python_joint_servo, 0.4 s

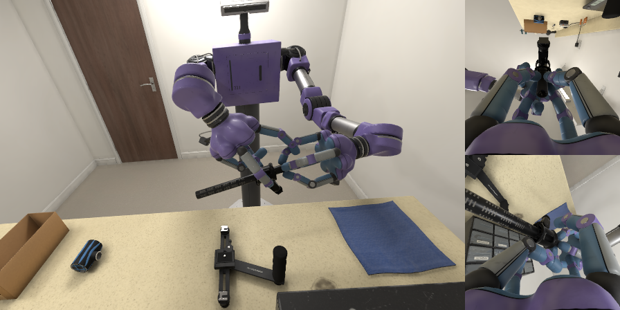R joints 77 -5 36 78 -129 -36, 810 -57 263, 8 53 -84, -15 84 52, 46, tips 0 34 122, 44 0 179, 0 100 179, -45 0 179. L joints 60 1 41 115 -105 -87, 803 8 267, 10 -99 -13, 66 17 -73, 14, tips 0 17 177, 17 0 177, 0 -17 177, -17 0 177. Camera 1244 -138 600, -85 1 -53, 7 99 -8
right.servo_j([1.349, -0.083, 0.625, 1.355, -2.250, -0.634])
right.gripper.move(0.046)
right.move_thumb(0.000, 0.034, 0.122)
right.move_index(0.044, 0.000, 0.179)
right.move_middle(0.000, 0.100, 0.179)
right.move_ring(-0.045, 0.000, 0.179)
left.servo_j([1.051, 0.018, 0.723, 2.007, -1.830, -1.520])
left.gripper.move(0.014)
left.move_thumb(0.000, 0.017, 0.177)
left.move_index(0.017, 0.000, 0.177)
left.move_middle(0.000, -0.017, 0.177)
left.move_ring(-0.017, 0.000, 0.177)

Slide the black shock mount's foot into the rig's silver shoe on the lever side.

right.servo_j([1.344, -0.083, 0.634, 1.358, -2.252, -0.632])
right.gripper.move(0.037)
right.move_index(0.037, 0.000, 0.180)
right.move_middle(0.000, 0.088, 0.180)
right.move_ring(-0.038, 0.000, 0.180)
left.servo_j([1.050, 0.019, 0.723, 2.010, -1.829, -1.522])
left.gripper.move(0.000)
left.move_thumb(0.000, -0.008, 0.159)
left.move_index(-0.018, 0.002, 0.151)
left.move_middle(0.001, 0.016, 0.154)
left.move_ring(0.016, 0.002, 0.154)
